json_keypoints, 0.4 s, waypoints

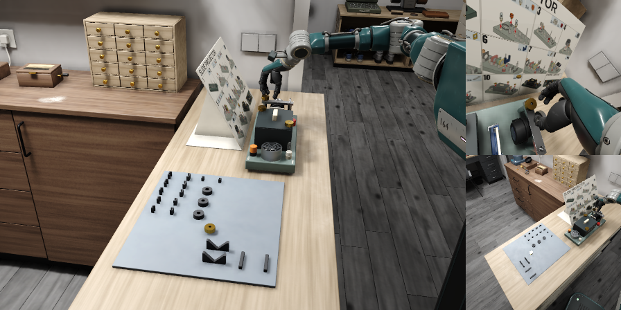R 359 -660 128, 2 1 -100, 51 -86 0, 32, tips 15 23 125, 24 70 126, 6 69 125, -10 40 66, -21 39 59. Base. Camera 671 782 695, -11 -87 -49, -99 11 2
{"arm": {"points": [357.0, -661.3, 247.5, 345.8, -638.1, 127.4, 372.3, -682.6, 127.6], "thumb": [15.1, 22.9, 124.5], "index": [23.8, 70.3, 125.5], "middle": [5.8, 69.2, 125.0], "ring": [-9.9, 40.0, 65.7], "little": [-21.0, 39.4, 59.5]}, "base": [0.0, 0.0, 0.000]}

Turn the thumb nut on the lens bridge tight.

{"arm": {"points": [402.3, -640.3, 248.1, 390.6, -617.1, 128.1, 417.5, -662.1, 128.2], "thumb": [15.4, 23.9, 124.6], "index": [23.8, 70.3, 124.5], "middle": [5.8, 70.2, 125.0], "ring": [-10.0, 40.0, 65.3], "little": [-21.4, 39.3, 58.9]}, "base": [-0.1, 0.1, 0.001]}
